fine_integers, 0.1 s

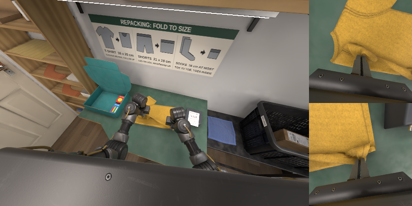R 431 -94 40, 0 0 -100, -11 -99 0, 5. L 505 134 56, 5 -1 -100, -11 -99 0, 3. Base. Head 6 54. Camera 123 7 768, 58 6 -81, 10 -99 0
43067,-9418,3973,-31322,1714,36,452,50464,13395,5626,31316,-1660,712,321,0,0,0,1006,9509

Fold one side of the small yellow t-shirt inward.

41930,-9322,4260,-31366,1716,-389,643,48250,13694,7206,31205,-1654,1829,0,-3,0,-1,1025,9498
